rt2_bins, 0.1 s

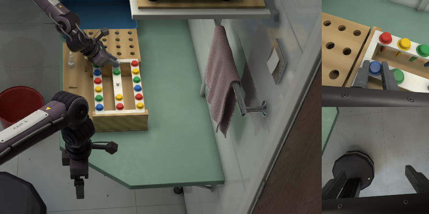R 420 -308 1063, 0 0 -100, 0 -100 0, 110. L 551 354 856, 67 21 -71, 29 -96 0, 21. Base. Camera 446 -1114 2317, 14 64 -76, 99 -10 9

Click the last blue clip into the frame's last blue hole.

0 128 128 128 128 128 128 0 128 128 126 128 128 128 169 128 128 128
